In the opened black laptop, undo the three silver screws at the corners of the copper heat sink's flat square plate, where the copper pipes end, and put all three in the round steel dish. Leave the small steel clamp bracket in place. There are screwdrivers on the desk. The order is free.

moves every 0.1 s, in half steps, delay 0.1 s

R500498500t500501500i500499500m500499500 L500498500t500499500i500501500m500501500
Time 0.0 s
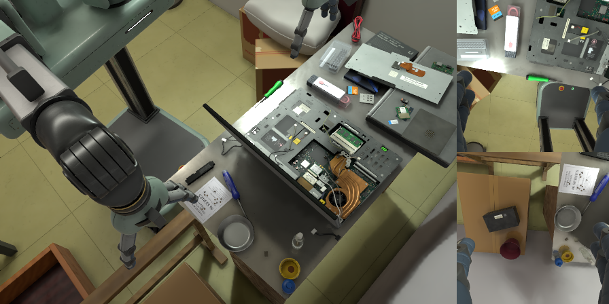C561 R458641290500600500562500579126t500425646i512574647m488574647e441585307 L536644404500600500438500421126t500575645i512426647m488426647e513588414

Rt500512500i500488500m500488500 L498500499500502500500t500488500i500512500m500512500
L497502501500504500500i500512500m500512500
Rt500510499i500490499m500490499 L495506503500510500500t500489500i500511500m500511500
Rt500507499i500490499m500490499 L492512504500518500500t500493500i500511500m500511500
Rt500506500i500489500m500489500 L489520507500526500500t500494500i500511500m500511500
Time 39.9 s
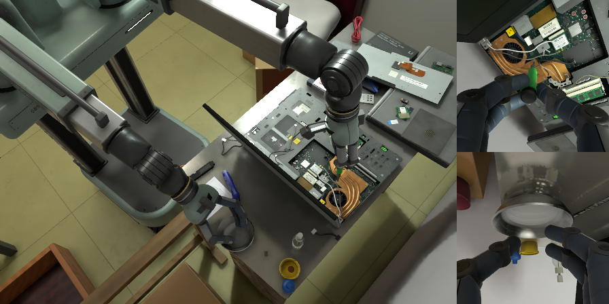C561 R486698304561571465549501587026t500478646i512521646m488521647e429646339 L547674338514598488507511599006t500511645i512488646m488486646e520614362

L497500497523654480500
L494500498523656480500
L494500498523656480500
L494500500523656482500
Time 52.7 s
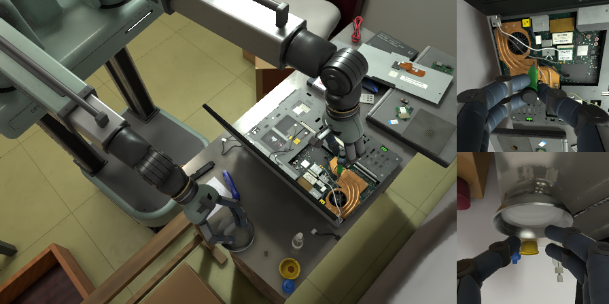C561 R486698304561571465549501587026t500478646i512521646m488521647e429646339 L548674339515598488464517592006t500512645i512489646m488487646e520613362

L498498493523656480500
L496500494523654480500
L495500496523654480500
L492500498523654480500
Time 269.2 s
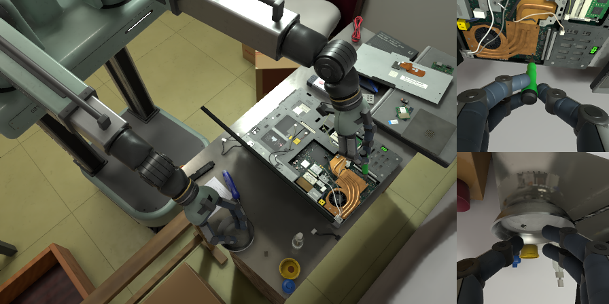C561 R486700303561571465549501587020t500481646i512518647m488518647e430647339 L561676340533587464582493557006t500511645i512489646m488487646e521621376

L510496495536636474500
L509498492525588487500
L508502494510526501500
L506504494495456515500
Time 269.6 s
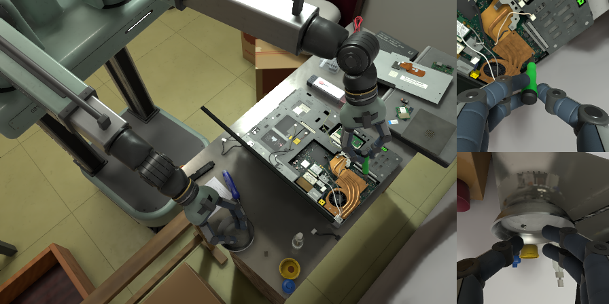C561 R486700303561571465549501587020t500481646i512518647m488518647e430647339 L562675339520591463598479503006t500511645i512489646m488487646e529619376

L504504495484406522500
L499506496477376524500
L494506498473364525500
L494506498471360524500
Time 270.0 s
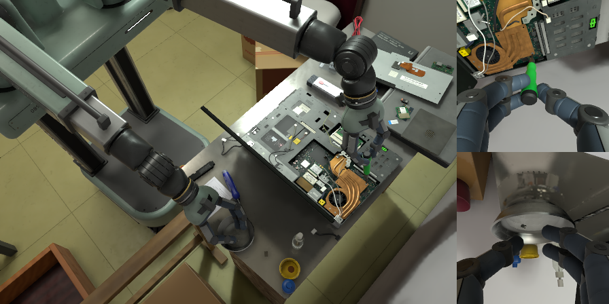C561 R486700304561571465549501587020t500481646i512518647m488518647e430647339 L563675339529590468581495558006t500511645i512489646m488487646e525619373

L492506498471358524500
L495506496472358522500
L494506494472358522500
L494506494470358520500
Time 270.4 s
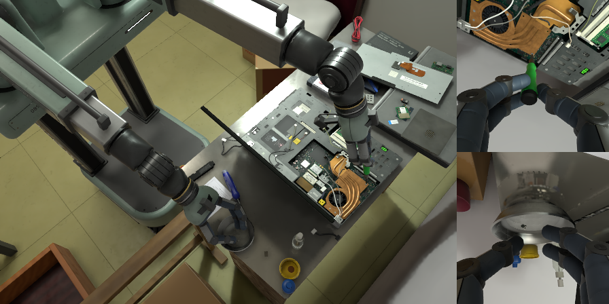C561 R486700303561571465549501587020t500481646i512518647m488518647e430647339 L562676339538590480516515598006t500511645i512489646m488487646e519619367

L493506496469366517500
L492504499474400510500
L492502504483450501500
L494502506501520490500
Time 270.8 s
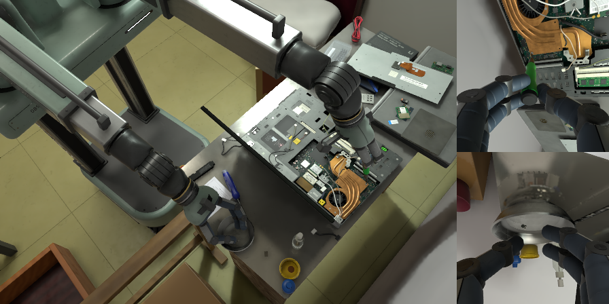C561 R486700303561571465549501587020t500481646i512518647m488518647e430647339 L560676339540591490457528586006t500511645i512489646m488487646e517619361

L495502509517582478500
L499500508528622471500
L504500508533640469500
L506498506537644470500
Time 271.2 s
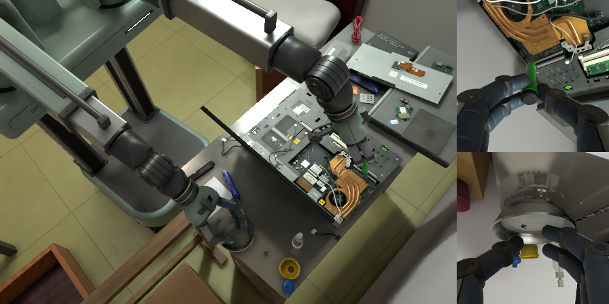C561 R486700303561571465549501587020t500481646i512518647m488518647e430647339 L560676340543588478512519597006t500511645i512489646m488487646e515621369

L507498504537646470500
L508496502537646470500
L508496501537646470500
L509496497539646471500
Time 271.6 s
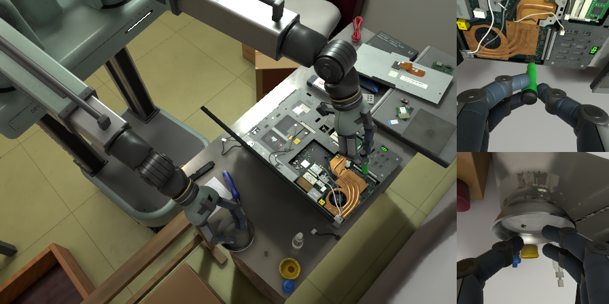C561 R486700303561571465549501587020t500481646i512518647m488518647e430647339 L561676340533588464581493558006t500511645i512489646m488487646e521620376

L508496494536638474500
L509498492524588485500
L508500494511526499500
L506502494496458513500
